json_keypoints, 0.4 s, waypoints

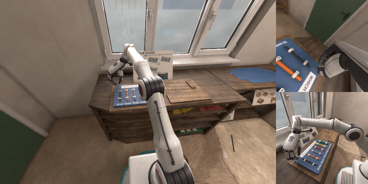R 702 249 91, 1 0 -100, -15 99 -1, 17, tips 21 46 177, 30 84 178, 6 86 178, -14 57 94, -31 56 84. Base. Head -7 42. Camera 25 147 578, 74 -9 -67, -12 -99 0
{"arm": {"points": [700.1, 249.3, 211.1, 704.5, 230.4, 91.2, 698.8, 267.4, 91.0], "thumb": [21.0, 46.5, 176.9], "index": [29.9, 84.5, 177.7], "middle": [5.7, 85.9, 178.0], "ring": [-14.0, 57.1, 94.0], "little": [-30.7, 55.9, 84.2]}, "base": [0.0, 0.0, 0.000], "head": [-0.122, 0.733]}

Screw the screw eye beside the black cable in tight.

{"arm": {"points": [702.8, 247.8, 202.2, 708.9, 229.8, 82.2, 695.0, 264.8, 82.1], "thumb": [20.9, 46.5, 176.9], "index": [30.4, 84.4, 177.9], "ring": [-14.0, 57.2, 94.1], "little": [-30.4, 55.9, 84.2]}, "base": [-0.1, 0.0, 0.000], "head": [-0.122, 0.732]}
